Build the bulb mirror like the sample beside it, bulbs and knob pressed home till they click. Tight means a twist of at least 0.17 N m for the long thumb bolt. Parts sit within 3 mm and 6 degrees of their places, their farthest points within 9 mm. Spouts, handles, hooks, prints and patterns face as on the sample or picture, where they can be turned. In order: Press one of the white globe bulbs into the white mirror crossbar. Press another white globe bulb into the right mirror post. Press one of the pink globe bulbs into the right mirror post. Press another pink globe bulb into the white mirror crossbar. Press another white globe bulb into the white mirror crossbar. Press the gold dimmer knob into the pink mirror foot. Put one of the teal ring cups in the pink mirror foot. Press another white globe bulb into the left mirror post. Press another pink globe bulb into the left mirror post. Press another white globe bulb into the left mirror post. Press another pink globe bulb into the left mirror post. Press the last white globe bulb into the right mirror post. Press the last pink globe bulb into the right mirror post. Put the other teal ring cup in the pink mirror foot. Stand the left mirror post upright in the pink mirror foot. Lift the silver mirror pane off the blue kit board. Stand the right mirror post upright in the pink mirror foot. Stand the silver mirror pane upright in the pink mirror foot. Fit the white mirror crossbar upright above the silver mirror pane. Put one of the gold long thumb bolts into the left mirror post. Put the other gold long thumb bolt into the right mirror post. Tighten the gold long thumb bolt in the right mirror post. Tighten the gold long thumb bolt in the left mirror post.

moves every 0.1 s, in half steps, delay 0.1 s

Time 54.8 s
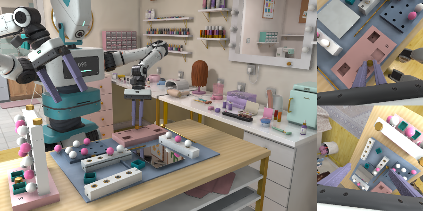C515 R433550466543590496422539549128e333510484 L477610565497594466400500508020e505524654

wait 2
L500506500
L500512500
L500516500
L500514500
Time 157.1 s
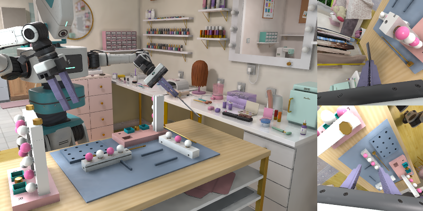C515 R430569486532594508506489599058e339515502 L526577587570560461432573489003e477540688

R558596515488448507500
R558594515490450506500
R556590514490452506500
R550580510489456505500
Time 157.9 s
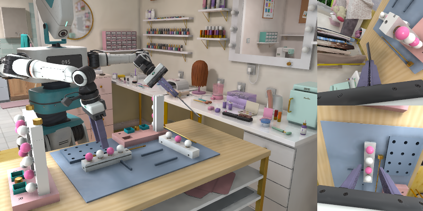C515 R451605491515598511444499583058e373534512 L526577587570560461432572489003e477540688

R504506500
hold
hold
hold
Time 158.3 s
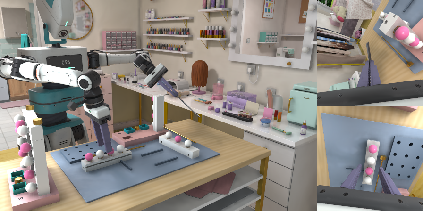C515 R453606491514598510442500581058e374535513 L526577587570560461432572489003e477540688

hold
R500498500
R502498499
hold
R500500500
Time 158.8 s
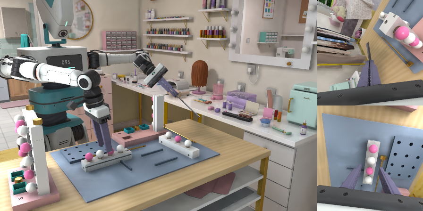C515 R453606491514598510442500581058e374535513 L526577587570560461432572489003e477540688

hold
hold
R500522500
R500544500
R500554500
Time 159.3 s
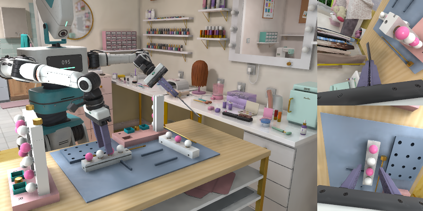C515 R453609491514598510442500581058e374536513 L526577587570560461432572489003e477540688

R500550500
R500540500
R500528500
R500516500
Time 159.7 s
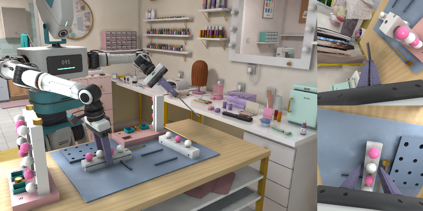C515 R453619491514598510442500581058e375541513 L526577587570560461432572489003e477540688

hold
R500500500
R500500500500500500460
R499500498500500500460
R500500500500498500460
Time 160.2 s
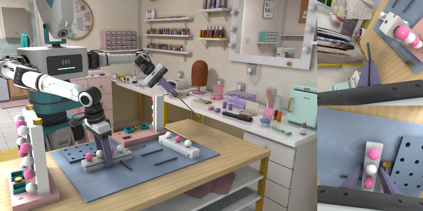C515 R453621490514598510442500581057e375543513 L526577587570560461432572489003e477540688

R500500500500500500460
R500500500500500500490
R500500500500500500490
R500500500500500500490
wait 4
R500474500
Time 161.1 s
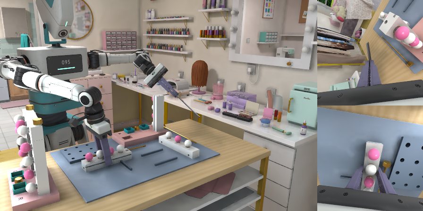C515 R453621491514598510441500581042e375543513 L526577587570560461432572489003e477540688

R500444500498498501500
R498418496487492501500
R498408496476484504500e489430500
R500418500466476506500e492426508
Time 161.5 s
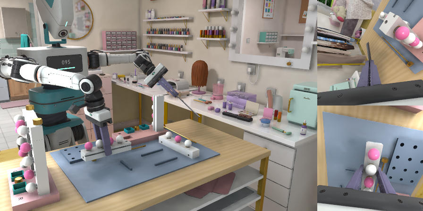C515 R453605490512599501436507577042e373532513 L526577587570560461432573489003e477540688

R503440507457468507500
R506462526453466507500
R511474541453466507500
R512480549453466507500
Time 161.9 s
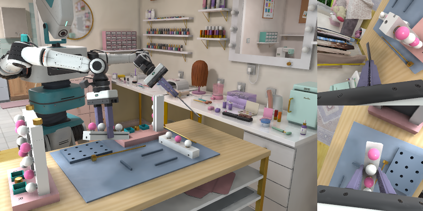C515 R454596494510596473421524556042e373521515 L526577587570560461432572489003e477540688

R516482554453466507500
R516482554454466508500
R517480556454466508500
R517480556453466507500
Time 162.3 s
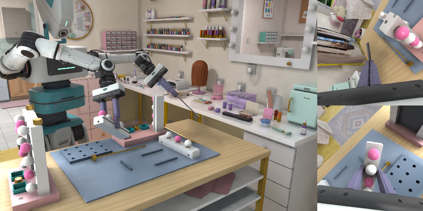C515 R458591507517578440407533517042e380510527 L526577587570560461432572489003e477540688

R517480558453466507500
R517478558453466507500
R517478558453466507500e532512545
R518478560451468507500e532538526
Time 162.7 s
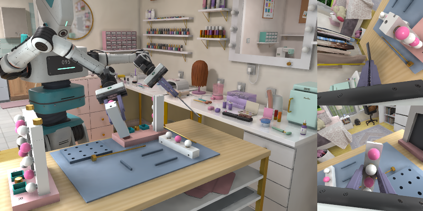C515 R462587518529557423405528485042e386507538 L526577587570560461432572489003e477540688

R519480561453468507500e533548523
R520478563455468506500e528534530
R518482560457468507500e523524534
R515496548464474506500e520528528
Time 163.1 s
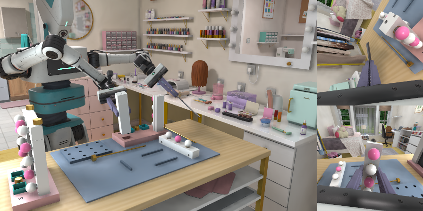C515 R467582533549527417413509451042e394517546 L526577587570560461432572489003e477540688

R511512537473482503500e519532525
R507526521486490502500e515538509
R503530507496496500500e510544492
R499520498
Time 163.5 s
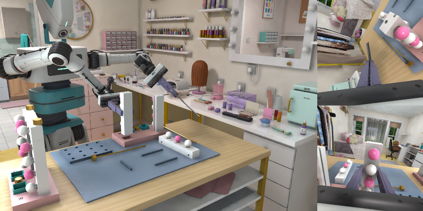C515 R469587538556517419418500443042e397525548 L526577587570560461432572489003e477540688

hold
hold
hold
R493504503495500489500
R485508506493500477500e509540507
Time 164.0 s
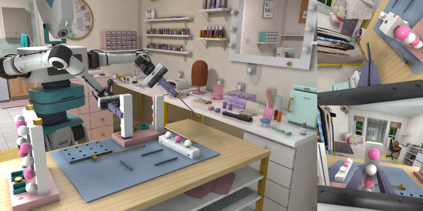C515 R469588538557516419418501443042e398527548 L526577587570560461432572489003e477540688

R488510507495500483500e506540500
R494508502e501526493
R496502500
R496500500
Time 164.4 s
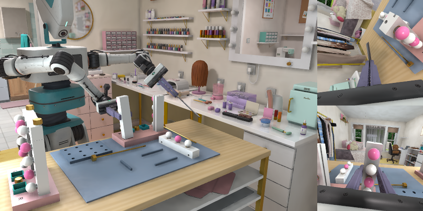C515 R466590539558508419418507443042e399533547 L526577587570560461432572489003e477540688

R498500501501500502500
R500500500500500506500
R506502498502500510500
R507504497504500514500
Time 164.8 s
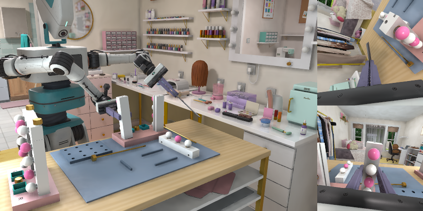C515 R466590539558510419418506442042e398533547 L526577587570560461432572489003e477540688

R509504496504500514500
R507504497502500510500
R504506498500500506500
R502506499
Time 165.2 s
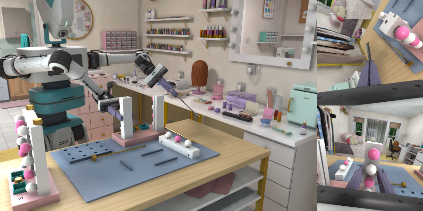C515 R469591539557517419418501443042e398531546 L526577587570560461432572489003e477540688

hold
hold
hold
R500504500
R500508500
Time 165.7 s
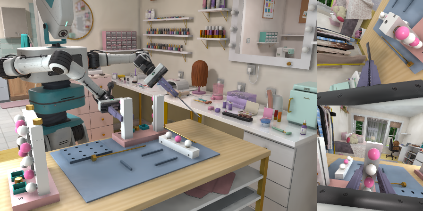C515 R469592539556517419418500443042e398531546 L526577587570560461432572489003e477540688

R500510500
R500508500
R500504500
hold
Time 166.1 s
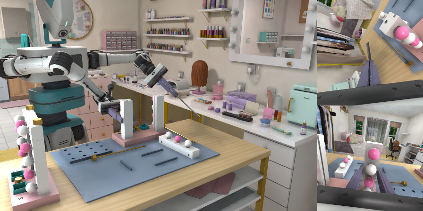C515 R469594538556517419418500443042e398533547 L526577587570560461432572489003e477540688

hold
hold
R500502500500500500512
hold
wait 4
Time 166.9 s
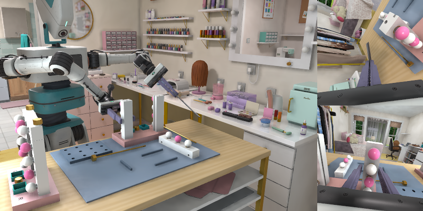C515 R469595538556517419418500443054e398533547 L526577587570560461432572489003e477540688

hold
hold
hold
hold
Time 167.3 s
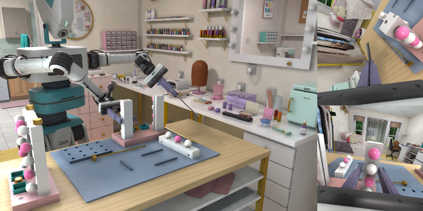C515 R469595538556517419418500443054e398533547 L526577587570560461432572489003e477540688

hold
hold
hold
hold
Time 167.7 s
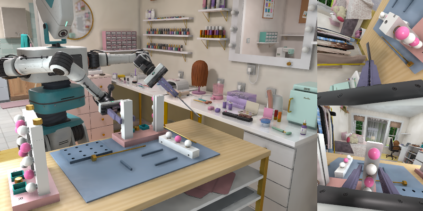C515 R469594538556517419418500443054e398533547 L526577587570560461432572489003e477540688

R487486516
R473468535
R465444547
R466426544
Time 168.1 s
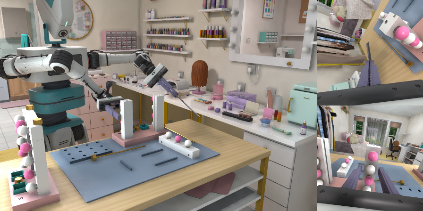C515 R465590544557517419418500443054e398531547 L526577587570560461432572489003e477540688

R485408521e485444495
R504400494e476442480
R519416473
R528438462
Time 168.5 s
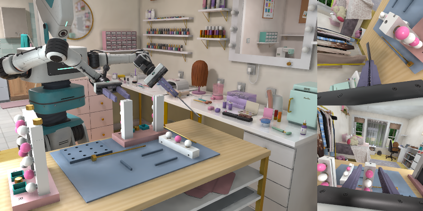C515 R464568545557518419418500443054e394516545 L526577587570560461432573489003e477540688

R529460460
R525478466
R513490479
hold
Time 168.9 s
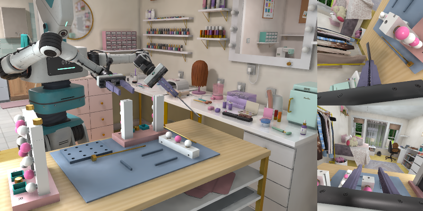C515 R469562538556518419418500443054e391513542 L526577587570560461432572489003e477540688

R500500500
hold
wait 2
B505500500
B517500500
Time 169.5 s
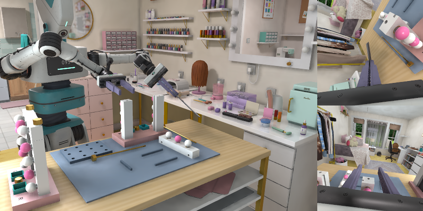C515 R469562538556517419418500443054e391513541 L526577587570560461432573489003e477540688

B531500500
B539500500
B536500500
B523500500
